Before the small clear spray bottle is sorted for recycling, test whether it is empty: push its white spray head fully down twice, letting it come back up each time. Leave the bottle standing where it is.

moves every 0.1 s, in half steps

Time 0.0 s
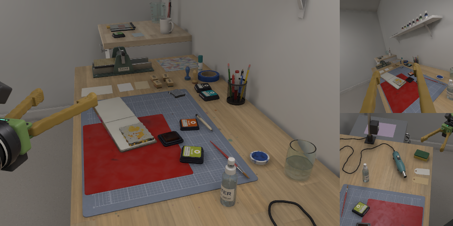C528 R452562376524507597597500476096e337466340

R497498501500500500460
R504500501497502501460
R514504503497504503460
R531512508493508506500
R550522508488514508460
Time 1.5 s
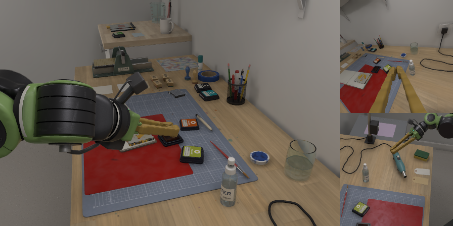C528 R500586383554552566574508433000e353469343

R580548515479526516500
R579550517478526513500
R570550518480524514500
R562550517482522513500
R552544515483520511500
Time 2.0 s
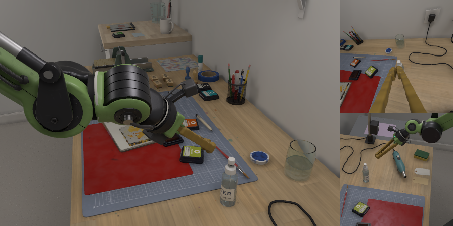C528 R521601388558569543557504418000e370474348

R539536515486516510500
R525526512489512507500
R514518508494508504500
R504508506497504501500
hold
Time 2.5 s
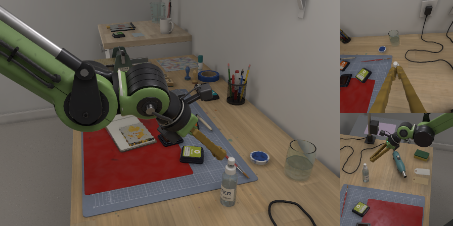C528 R528608390557576532548500412000e377477352

hold
hold
hold
hold
R497496501
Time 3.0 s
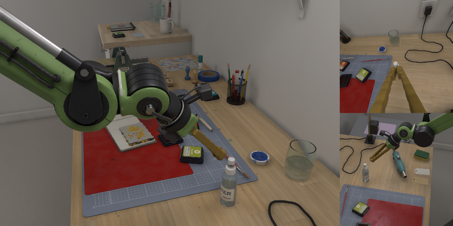C528 R528608390557575532548500412000e377477352

hold
R497496503
hold
hold
R509498505
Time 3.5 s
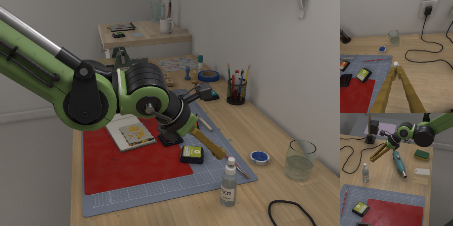C528 R528607390557575532548500412000e377477352

R517500511
R525504518
R528504521
R530510522
R527514519
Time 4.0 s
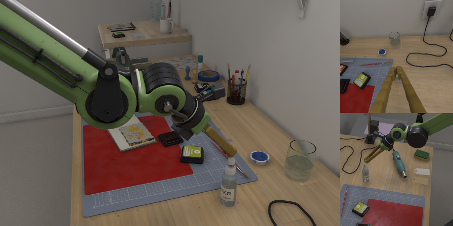C528 R536610395557576532548500413000e383480354

R517516513
R508516507
R501514503
R499514502
R499514502
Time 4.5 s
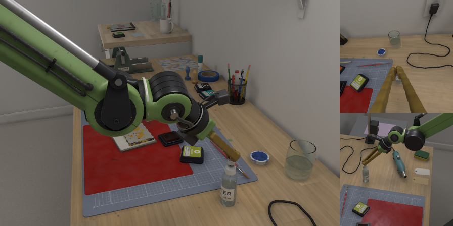C528 R537614396558575532548500412000e388483356

R499516502
R499518502
R499516502
hold
R501514503
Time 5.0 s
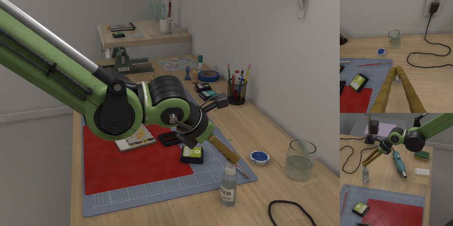C528 R537615396558575532548500412000e389483356

R501504503
R499494502
R499484502
R497480501
R499488502
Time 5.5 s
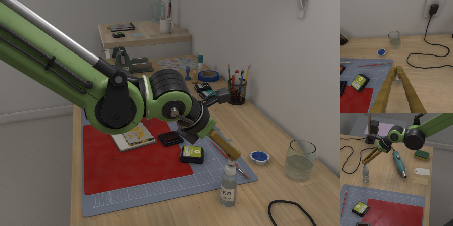C528 R538613396557576532548500412000e387482356

R497494501
R499504502
R499512502
R499516502
R499516502
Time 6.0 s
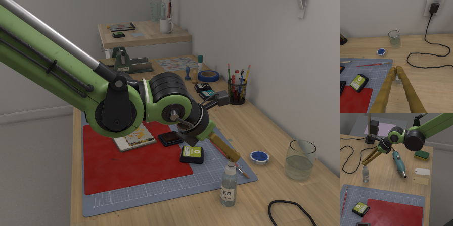C528 R538615396558575532548500412000e388483356

R499516502
R499516502
R499516502
hold
hold
R501504503
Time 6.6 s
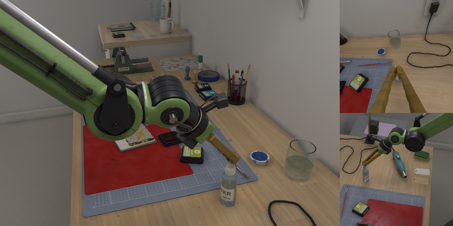C528 R537615396558575532548500412000e389483356

R499492502
R499480502
R497472501500500500540
R497468501500500500540
R492460499500500500540
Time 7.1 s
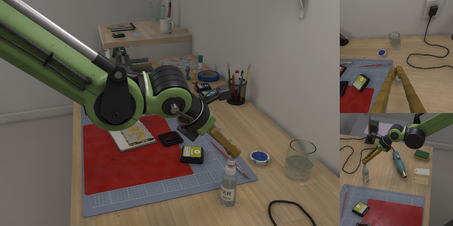C528 R537610396557576532548500413001e386481355

R481450493500500500540
R471440487500500500540
R462440481501500498540
R460448481501500498540
R460460481500500500540
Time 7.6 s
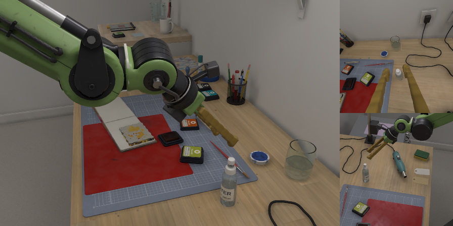C528 R531597392557576532548500413039e372475352

R467470485498500499540
R476480489498500499540
R486486492500500500535
R494494498
hold
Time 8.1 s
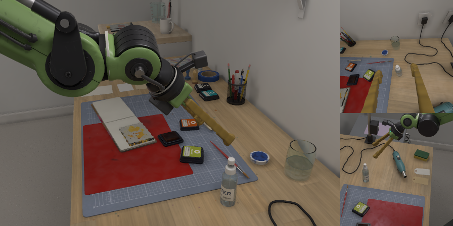C528 R525591389557576532549500413088e365472350

hold
R497498501
hold
hold
hold
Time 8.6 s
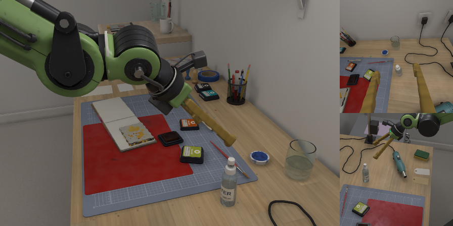C528 R524591389557576532549500413096e365472350

hold
hold
hold
hold
hold
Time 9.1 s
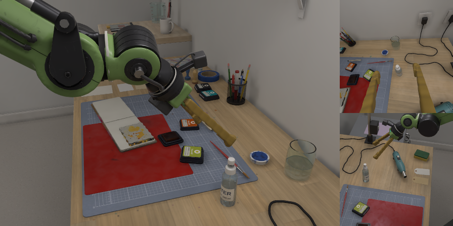C528 R524591389557576532549500413096e365472350

done
